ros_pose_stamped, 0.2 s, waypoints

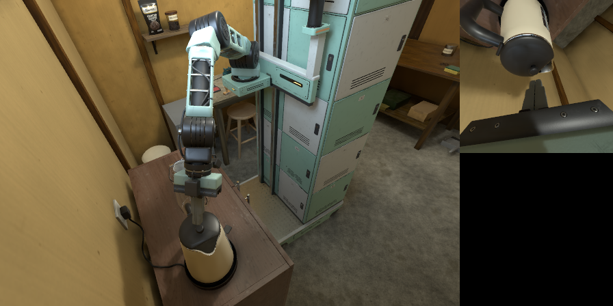R 726 458 280, 36 40 -84, -74 67 0, 0. Camera 758 796 777, -30 -69 -66, -87 48 -10
pose: {position: {x: 0.7263, y: 0.4578, z: 0.2802}, orientation: {x: -0.389, y: 0.877, z: 0.114, w: 0.258}}
gripper: {position: 0.0000}

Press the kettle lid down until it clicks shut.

pose: {position: {x: 0.7136, y: 0.4448, z: 0.3221}, orientation: {x: -0.389, y: 0.877, z: 0.114, w: 0.257}}
gripper: {position: 0.0400}
